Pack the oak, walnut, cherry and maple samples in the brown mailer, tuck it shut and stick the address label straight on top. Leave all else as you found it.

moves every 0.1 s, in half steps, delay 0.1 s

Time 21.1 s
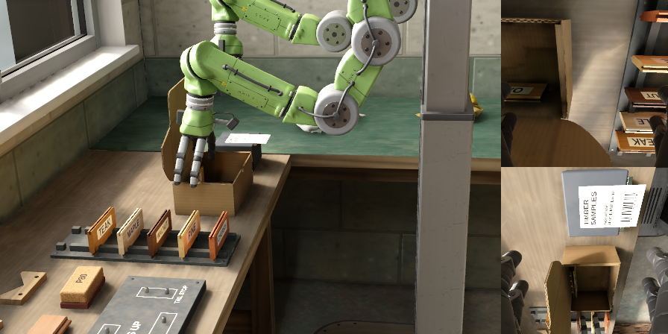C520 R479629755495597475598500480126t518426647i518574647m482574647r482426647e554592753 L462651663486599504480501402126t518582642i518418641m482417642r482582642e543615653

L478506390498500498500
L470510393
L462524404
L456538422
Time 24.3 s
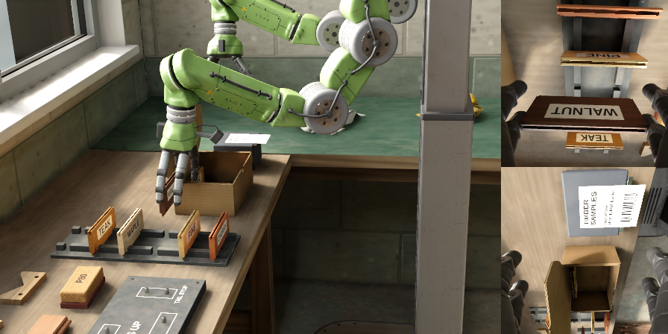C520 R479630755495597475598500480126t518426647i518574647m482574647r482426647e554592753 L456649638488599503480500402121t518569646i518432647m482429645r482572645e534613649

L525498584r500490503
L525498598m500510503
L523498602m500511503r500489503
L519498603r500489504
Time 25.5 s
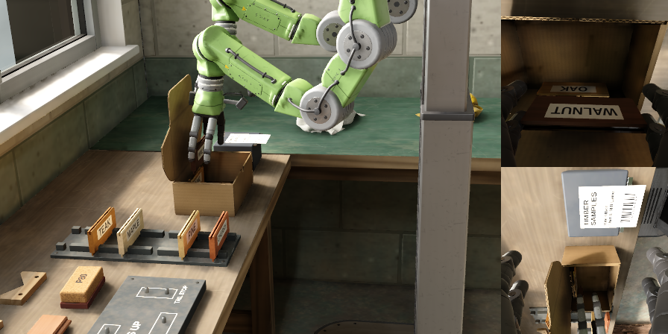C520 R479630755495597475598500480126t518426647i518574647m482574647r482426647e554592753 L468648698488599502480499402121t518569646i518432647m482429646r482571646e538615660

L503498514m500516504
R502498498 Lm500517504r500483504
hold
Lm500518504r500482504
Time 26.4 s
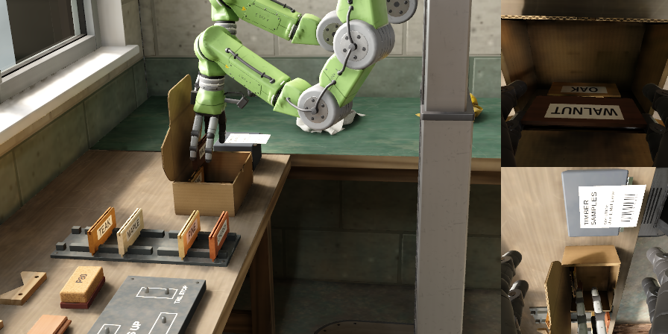C520 R479629755495597475598500480126t518426647i518574647m482574647r482426647e554592753 L468650701488599503480500402121t518569646i518432647m482429646r482571646e537615661

L496560500
L500564500m500521504r500479504
L502562498
L502548498r500478504
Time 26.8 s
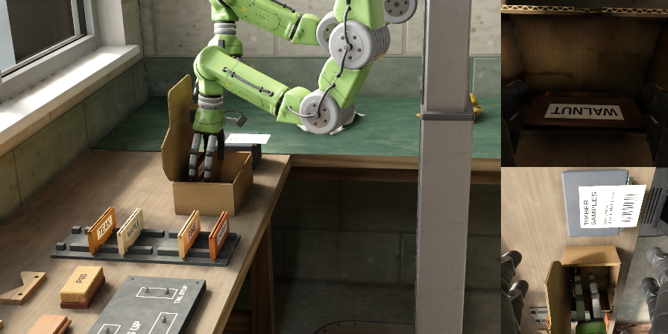C520 R479629755495597475598500480126t518426647i518574647m482574647r482426647e554592753 L467662702488599503480500402121t518569646i518432647m482429646r482571646e538617660

L502532498m500522505
L502516500r500478505
Lm500523505r500477505
hold
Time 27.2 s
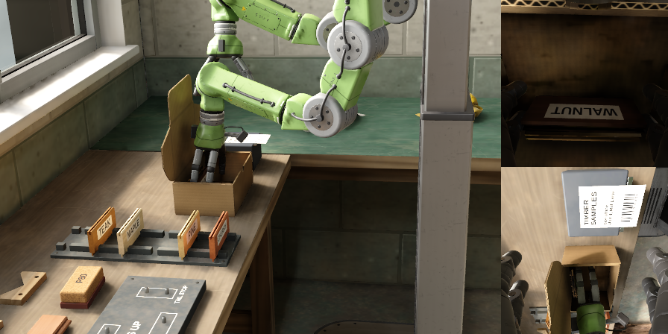C520 R479629755495597475598500480126t518426647i518574647m482574647r482426647e554592753 L467671702488599503480500402121t518569646i518432647m482429646r482570646e540619659

Lm500524505r500476505
hold
Lm500525505r500475505
L502500498t500506500i500494500m500519507r500481507
L502502498t500511497i500489497m500511505r500489505
Lt500512495i500488495m500506503r500494503
Lm500505502r500495502
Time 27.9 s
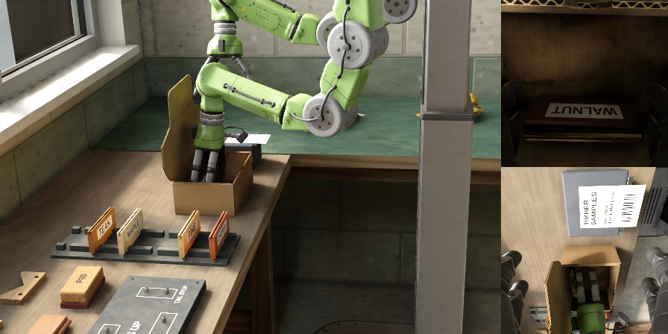C520 R479629755495597475598500480126t518426647i518574647m482574647r482426647e554592753 L467671702488599503480500402126t518575646i518426646m482428647r482572647e540619659

L502500500m500503501r500497501
Lm500501500r500499500
Lm500499499r500501499
Lm500498499r500502499
L502488500m500496498r500504498
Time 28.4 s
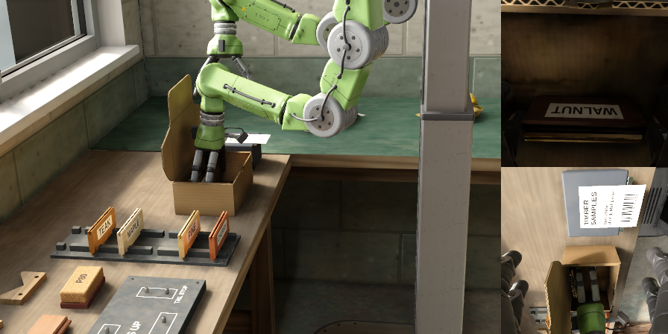C520 R479629755495597475598500480126t518426647i518574647m482574647r482426647e554592753 L467671702488599503480500402126t518582641i518418642m482426646r482574646e540619659

L502466500m500494497r500505498
L504442498500500498500m500493497r500507497
L508422497500500496500
L509420489498498496500m500497498r500504498
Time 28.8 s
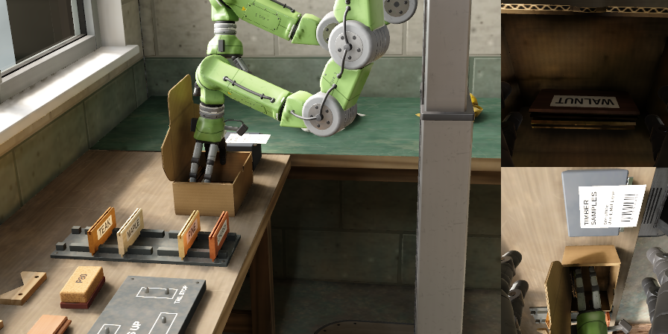C520 R479629755495597475598500480126t518426647i518574647m482574647r482426647e554592753 L467664702488599503480501402126t518582641i518418642m482421643r482579644e539618660

L507436473498500496500
L498460448500500496500
L493484420500500496500m500499500
L490496403
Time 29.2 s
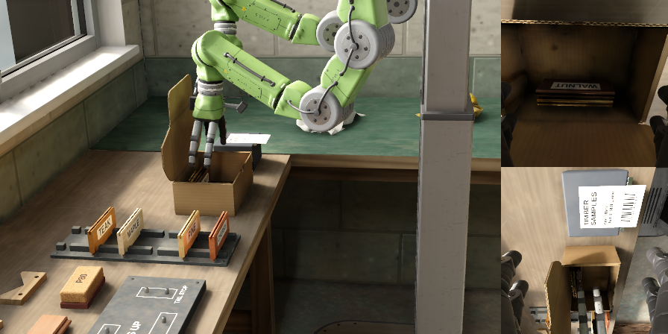C520 R479630755495597475598500480126t518426647i518574647m482574647r482426647e554592753 L468651696490600503480501402126t518582641i518418642m482418641r482582642e538615659

L489500395498500498500
L489502393
L487500395498500498500
L489500395
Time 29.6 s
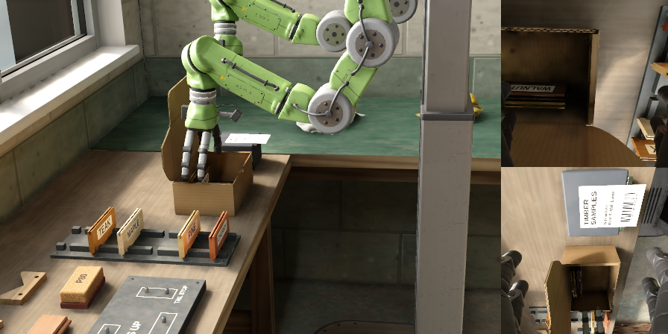C520 R479629754495597475598500480126t518426647i518574647m482574647r482426647e554592753 L466651674492600503480501402126t518582641i518418642m482417642r482583642e541615655

L489500395
L497506394498500498500
L509510394
L530518402
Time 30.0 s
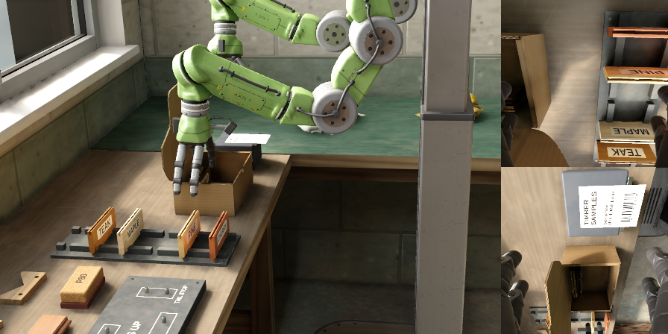C520 R479629755495597475598500480126t518426647i518574647m482574647r482426647e554592753 L463651651494600503479501402126t518582641i518418642m482417642r482583642e540614652

L551528414
L563532427
L566532437
L555532454
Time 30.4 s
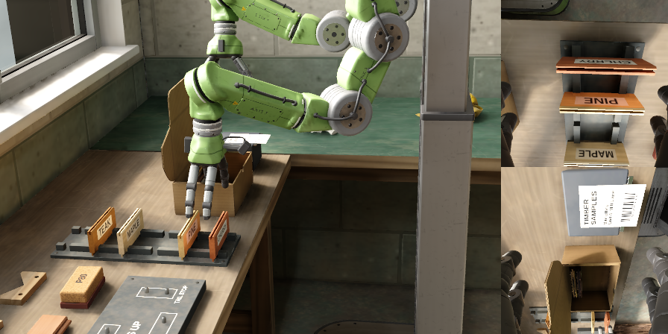C520 R479629754495597475598500480126t518426647i518574647m482574647r482426647e554592753 L473656632494600503480501402126t518582641i518418642m482417642r482583642e548615651

L533530474
L515522488
L506510495
hold
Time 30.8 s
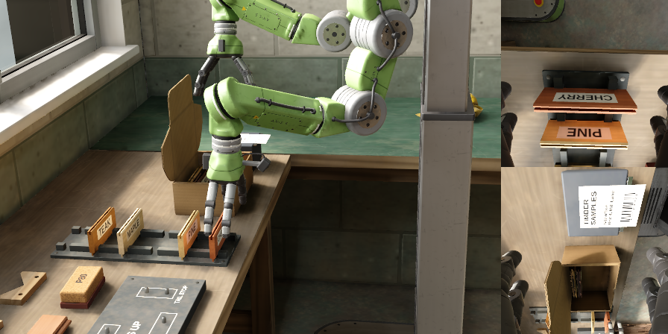C520 R479629754495597475598500480126t518426647i518574647m482574647r482426647e554592753 L480663625494600502480501402126t518582641i518418642m482417642r482583642e554616653

hold
hold
L502514502t500495504i500505504m500507504r500493504
L502528502t500489505i500511505m500512505r500488505
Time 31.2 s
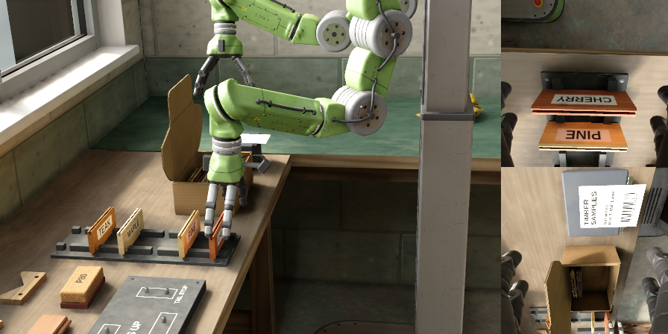C520 R479629754495597475598500480126t518426647i518574647m482574647r482426647e554592753 L481663625494600502480500402126t518582641i518418642m482417642r482583642e554616653

L500530502t500488504i500513504m500513504r500487504
L500524500t500491502i500506502m500505502r500496502
L502514500i500503501m500502501r500499501
Lt500505499i500503501m500505502r500495502
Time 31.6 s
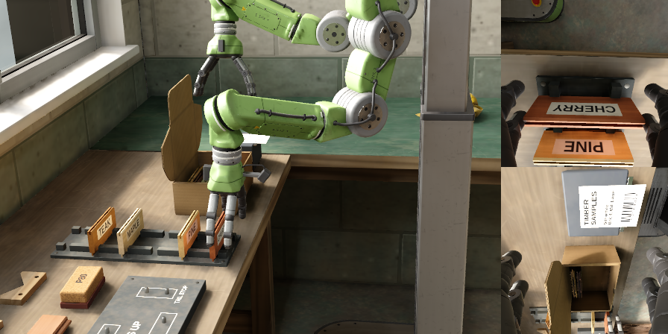C520 R479629754495597475598500480126t518426647i518574647m482574647r482426647e554592753 L480669625494600502480500402124t518570647i518429646m482428646r482573646e555617654

Lt500505499i500511503m500514504r500486504
Lt500498501i500519504m500522505r500478505
Lt500491503i500522504m500527505r500473505
L502496502i500517502
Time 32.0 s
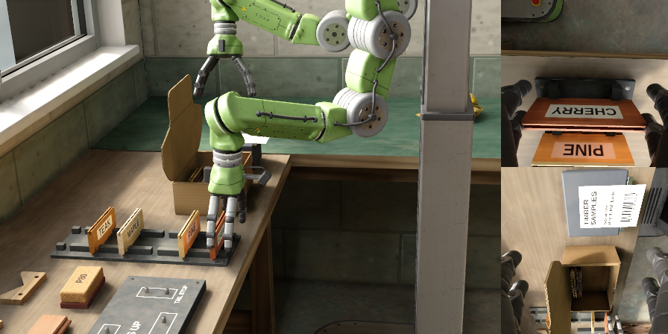C520 R479629754495597475598500480126t518426647i518574647m482574647r482426647e554592753 L481670625494600502480500402117t518572646i518439649m482429646r482571647e555617654

L502476502
L500454500
L500434498t500510496i500477495m500503500r500498500
L496424502t500505497r500497500
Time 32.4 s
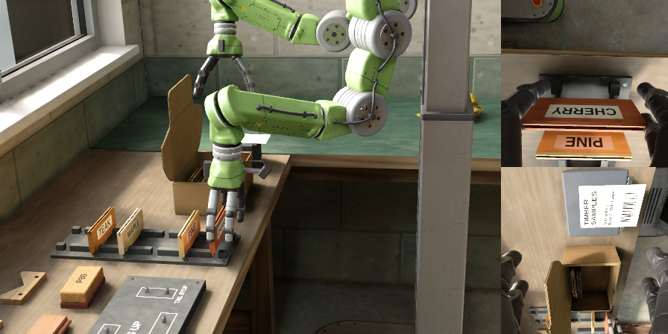C520 R479629754495597475598500480126t518426647i518574647m482574647r482426647e554592753 L481665625494600502480500402093t518564649i518455651m482429646r482571647e554617653

L478438518m500504501
L458460537t500498500r500495501
L442474557m500506502r500494502
L433480571i500499500m500507502r500494502
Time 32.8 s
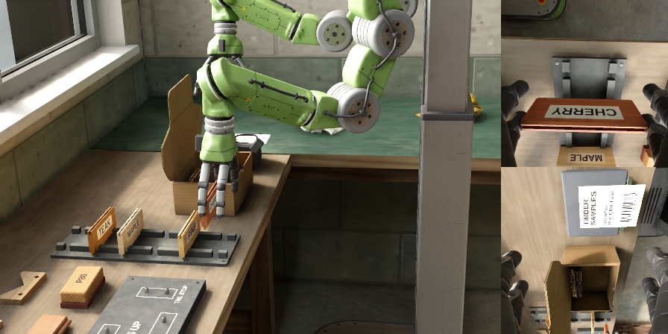C520 R479629754495597475598500480126t518426647i518574647m482574647r482426647e554592753 L476652629494600501480500402120t518569646i518433647m482428645r482572645e549614651

L445484586r500493502
L464486600m500508502r500492502
L491490608
L511494607m500509503r500491502
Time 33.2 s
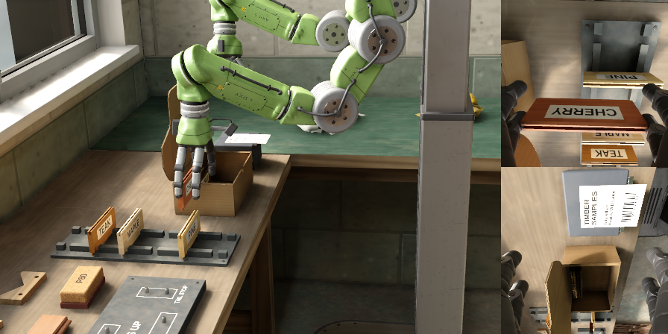C520 R479630754495597475598500480126t518426647i518574647m482574647r482426647e554592753 L464649647494600501480500402121t518568646i518432647m482428645r482571645e540613651

L522498608m500510503r500491503
L522500608r500490503
L522500610502500500500m500511503
L522500608r500489503
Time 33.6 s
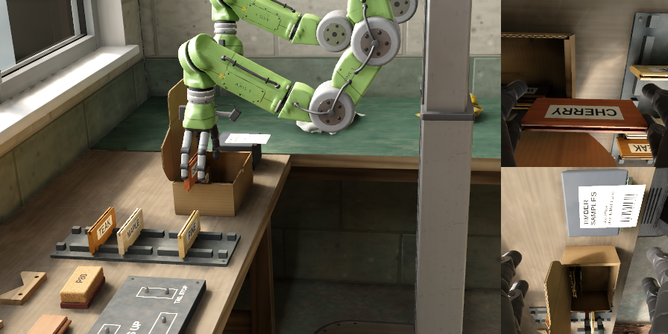C520 R479629755495597475598500480126t518426647i518574647m482574647r482426647e554592753 L466648671494600501480499402121t518568646i518432647m482429645r482571645e540614655

L519498605m500512504
L520500596r500488504
L516498575m500513504r500487504
L511498551
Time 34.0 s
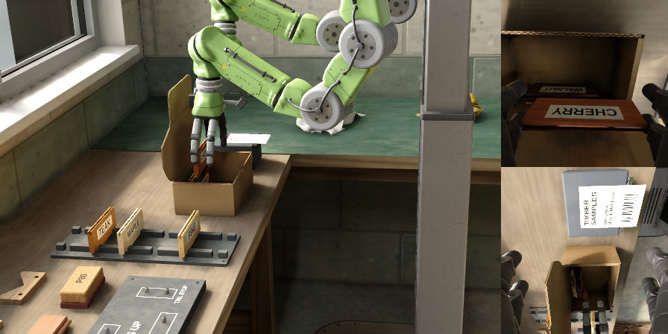C520 R479630755495597475598500480126t518426647i518574647m482574647r482426647e554592753 L470648693494600501480499402121t518568646i518432647m482429646r482571645e538614659

L507498525m500514504r500486504
hold
Lm500515504r500485504
Lr500484504
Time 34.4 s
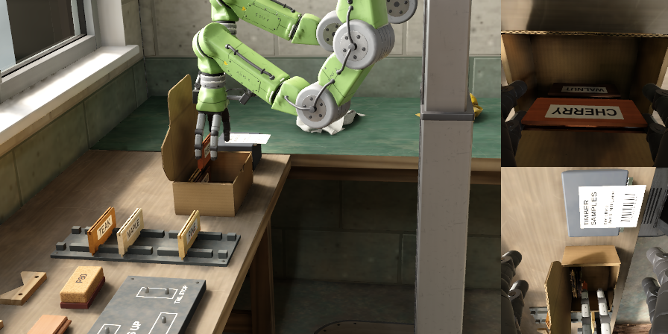C520 R479629755495597475598500480126t518426647i518574647m482574647r482426647e554592753 L472648701494600501480500402121t518568646i518432647m482429646r482571646e536614662

Lm500516504
Lr500483504
L502508500m500517504
L502526500r500482504
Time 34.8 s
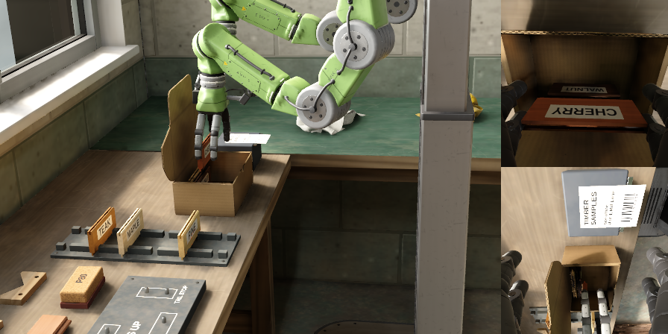C520 R479629755495597475598500480126t518426647i518574647m482574647r482426647e554592753 L472648701494600501480500402121t518568646i518432647m482429646r482571646e536614662

L502542500r500482505
L502556500m500518504r500481505
L502564500
L502564500m500519504r500480504
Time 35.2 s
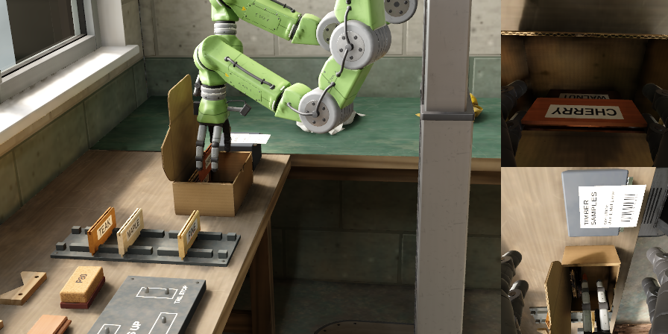C520 R479629755495597475598500480126t518426647i518574647m482574647r482426647e554592753 L472657701494600501480500402121t518568646i518432647m482429646r482571646e538617661

L502554500
L502540500m500520504r500479504
L504524498
Lm500521504r500479505
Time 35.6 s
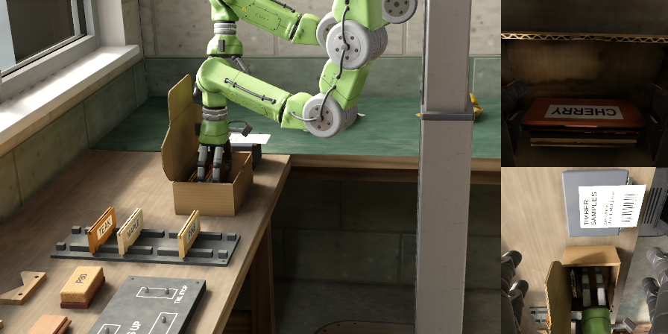C520 R479629755495597475598500480126t518426647i518574647m482574647r482426647e554592753 L472669701494600501480500402121t518568646i518432647m482429646r482571646e540619659

hold
Lm500522504r500478505
Lr500477505
L500500500t500506500i500494500m500516506r500483506
L500502500t500511497i500489496m500508504r500490504
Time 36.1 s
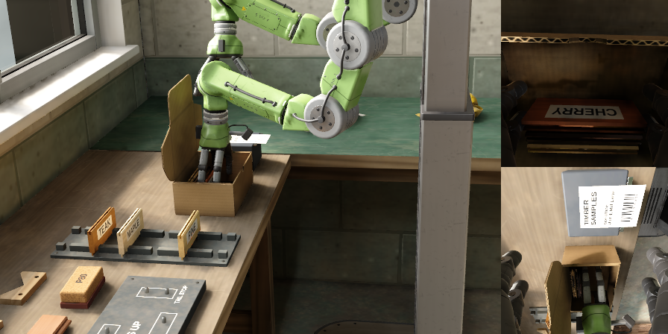C520 R479629755495597475598500480126t518426647i518574647m482574647r482426647e554592753 L472670701494600501480500402122t518569646i518431647m482430646r482571646e540619659

Lt500512495i500488495m500504502r500496502
Lt500508496m500502501r500498501
Lm500501501r500500501
Li500498499m500499500r500501500
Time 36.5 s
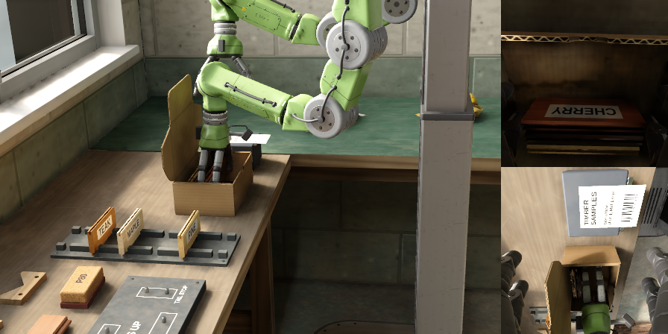C520 R479629755495597475598500480126t518426647i518574647m482574647r482426647e554592753 L472671701494600502480500402126t518582642i518419642m482427646r482573646e540619659

Lm500498499r500502499
Lm500497498r500503498
L502488500m500496498r500505497
L502466500m500494497r500507497
L502442498m500494497r500506497
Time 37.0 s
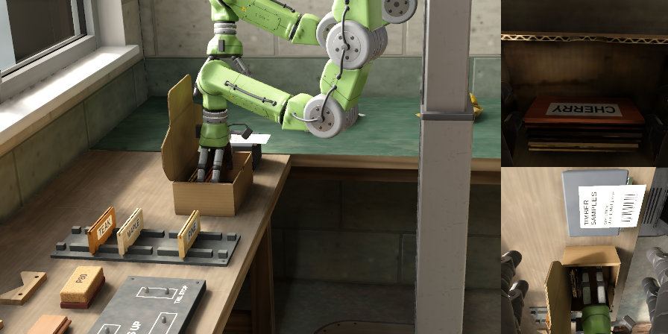C520 R479629755495597475598500480126t518426647i518574647m482574647r482426647e554592753 L472669701494600502480500402126t518583642i518418642m482423644r482577644e540619659

L502420498
L499420488
L495438470500500502500
L490462445
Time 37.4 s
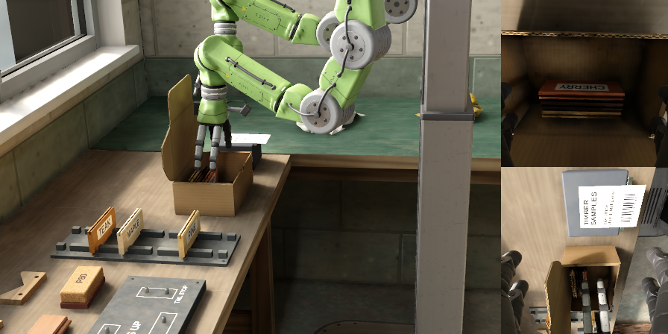C520 R479629755495597475598500480126t518426647i518574647m482574647r482426647e554592753 L471653699493600502480501402126t518583642i518418642m482418642r482582642e538617660

L483484419
L479498402
L479502394
L476502392
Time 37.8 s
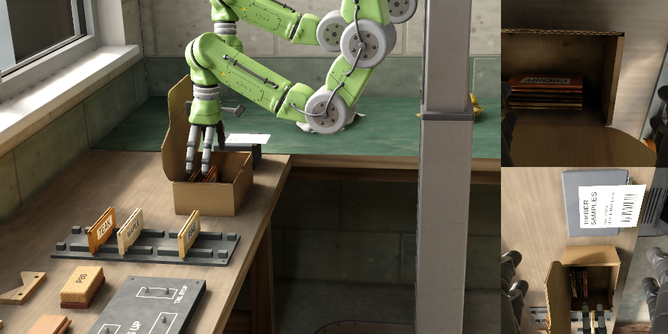C520 R479629755495597475598500480126t518426647i518574647m482574647r482426647e554592753 L468650681493600502480501402126t518583642i518418642m482418642r482582642e540616657

L476502392
L479500394
L479500394
L477502394
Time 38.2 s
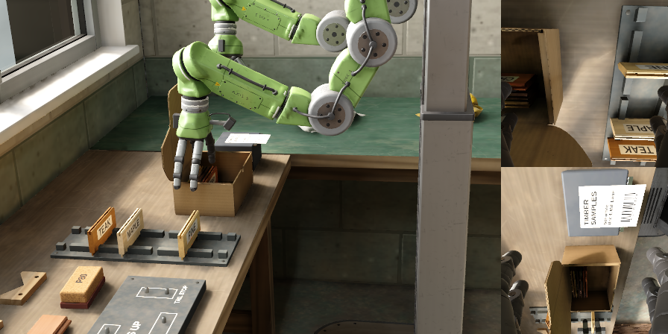C520 R479629755495597475598500480126t518426647i518574647m482574647r482426647e554592753 L462650658493600503480501402126t518583642i518418642m482418642r482582642e539615653

L476502392
L468502403
L455506418
L436510446498500502500
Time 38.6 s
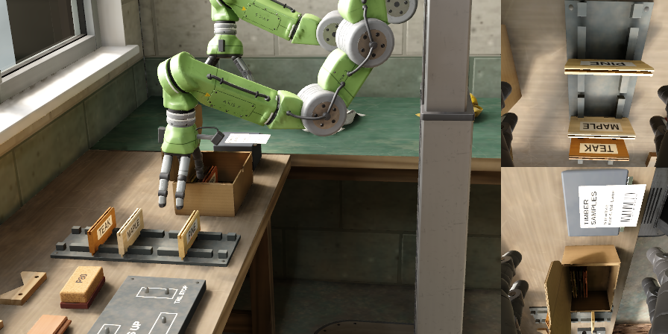C520 R479629754495597475598500480126t518426647i518574647m482574647r482426647e554592753 L456651636493600503480501402126t518583642i518418642m482418642r482582642e533614649

L415516481
L410522506
L419528517
L442534518
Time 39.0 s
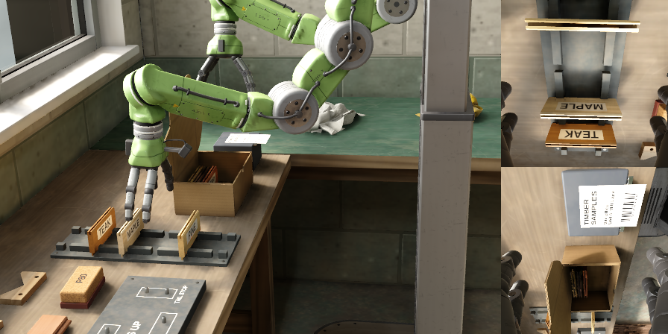C520 R479629754495597475598500480126t518426647i518574647m482574647r482426647e554592753 L438656632493600502479501402126t518583642i518418642m482418642r482582642e518611645

L471538515
L491532509
hold
hold
